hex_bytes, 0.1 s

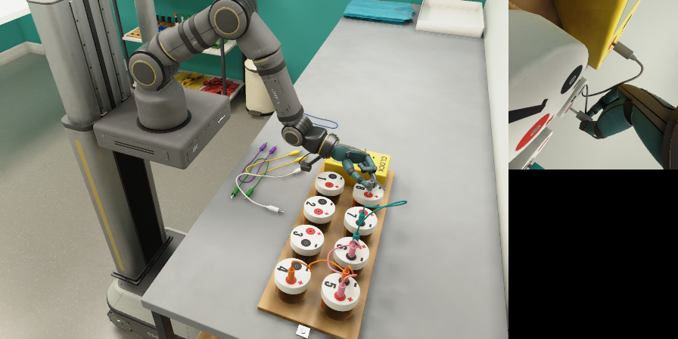R 268 619 711, 37 28 -89, 92 1 39, 3, tips 14 27 105, 14 48 105, 6 37 54. Base. Camera 730, -1 63 78, 100 1 0

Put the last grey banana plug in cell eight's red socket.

800800800800800800FFF800800800800800800800800800800800800
